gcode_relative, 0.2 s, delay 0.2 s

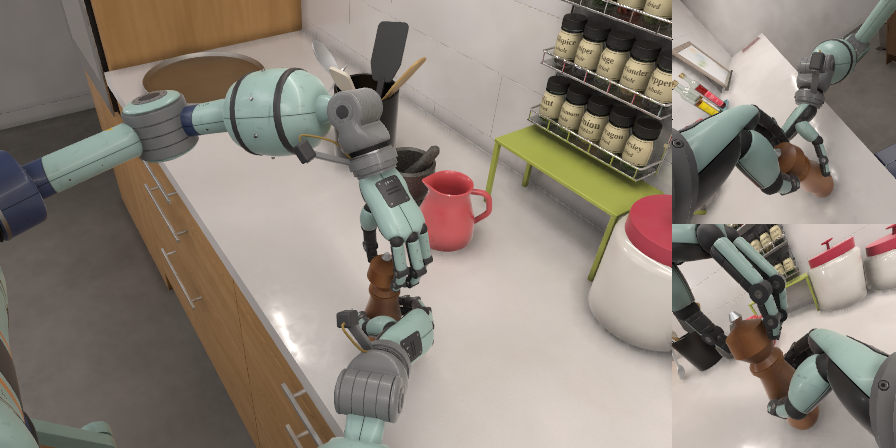R 583 -29 997, 14 85 -50, 99 -16 0, 46, tips 15 15 124, 22 75 126, 4 78 126, -13 74 122. L 582 -29 1085, 0 1 -100, -4 100 1, 46, tips 14 -16 125, 21 -77 126, 4 -76 126, -12 -68 122. Camera 226 -494 1636, 40 67 -63, 86 -51 0

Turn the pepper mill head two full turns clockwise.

T1 G91 G1 X0.0 Y0.0 Z0.0 A0.0 B0.0 C0.0 S31.7
T2 G91 G1 X-0.7 Y0.3 Z0.4 A0.1 B-0.1 C16.6 S59.0
T2 M100 (thumb) 0.2 7.0 0.0
T2 M100 (index) -0.4 -7.2 0.0
T2 M100 (middle) -0.1 -6.4 0.0
T2 M100 (ring) 0.0 -9.5 0.0
